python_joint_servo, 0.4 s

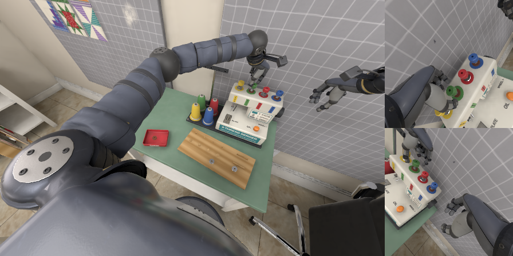R joints 90 40 -81 82 77 -64 19, 665 -181 287, -1 0 -100, 91 40 -1, 28, tips 15 25 125, 24 68 125, 6 68 125, -10 40 66, -21 39 60. L joints 89 18 -84 61 71 -61 27, 720 59 252, -1 0 -100, -94 34 1, 30, tips 15 -16 125, 15 -78 126, 7 -44 74, -10 -40 66, -21 -40 59. Torso joints 681. Base. Head 32 54. Camera 112 37 631, 50 30 -81, 52 -85 0
right.servo_j([1.571, 0.703, -1.408, 1.427, 1.346, -1.123, 0.336])
right.gripper.move(0.028)
right.move_thumb(0.015, 0.025, 0.125)
right.move_index(0.024, 0.068, 0.125)
right.move_middle(0.006, 0.068, 0.125)
right.move_ring(-0.010, 0.040, 0.066)
right.move_little(-0.021, 0.039, 0.060)
left.servo_j([1.550, 0.312, -1.466, 1.073, 1.232, -1.065, 0.467])
left.gripper.move(0.030)
left.move_thumb(0.015, -0.016, 0.125)
left.move_index(0.015, -0.078, 0.126)
left.move_middle(0.007, -0.044, 0.074)
left.move_ring(-0.010, -0.040, 0.066)
left.move_little(-0.021, -0.040, 0.059)
torso.move(0.681)
base.move(0.000, 0.000, 0.000)
head.move(0.550, 0.951)

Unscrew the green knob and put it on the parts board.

right.servo_j([1.572, 0.701, -1.407, 1.425, 1.346, -1.124, 0.335])
right.move_thumb(0.015, 0.024, 0.125)
right.move_ring(-0.010, 0.040, 0.065)
left.servo_j([1.549, 0.316, -1.467, 1.079, 1.229, -1.061, 0.471])
left.gripper.move(0.025)
left.move_thumb(0.015, -0.021, 0.125)
left.move_index(0.016, -0.072, 0.126)
head.move(0.548, 0.950)
